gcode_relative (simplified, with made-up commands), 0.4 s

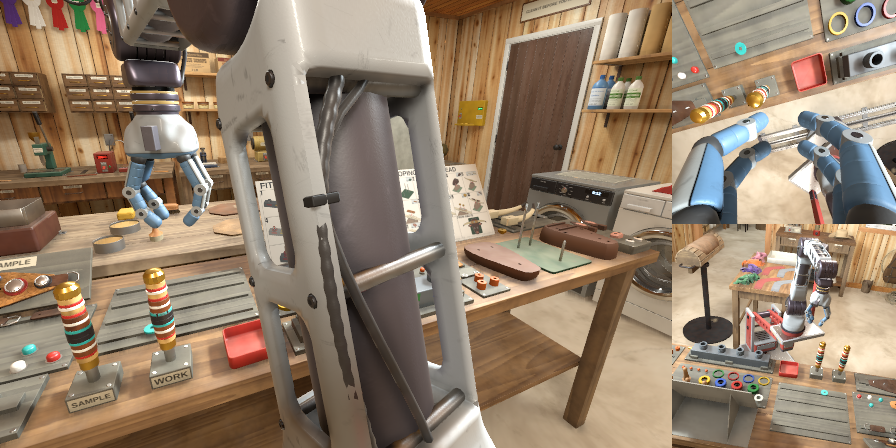R 766 -160 317, 0 -1 -100, -74 -67 0, 31, tips 18 -24 147, 18 23 147, -18 23 147, -18 -23 147. Base. Camera 291 112 468, 51 -80 -33, -84 -54 0

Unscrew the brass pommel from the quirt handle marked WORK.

G91 G1 X40.6 Y29.6 Z-48.1 A-0.1 B0.1 C-37.7 S31.2
